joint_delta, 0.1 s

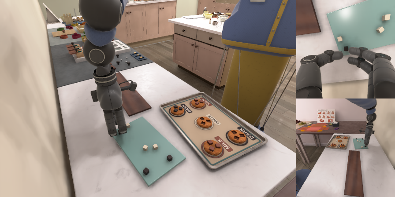R joints 100 25 -116 70 -72 16 78, 943 -212 822, -1 1 -100, 53 85 0, 12, tips 0 -18 159, 15 17 160, -15 16 160. Torso joints 619. Camera 1164 145 1219, -60 -55 -58, -66 75 -5

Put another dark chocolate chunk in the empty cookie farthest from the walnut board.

R497499501497502495507500t500501500i500500500m500500500
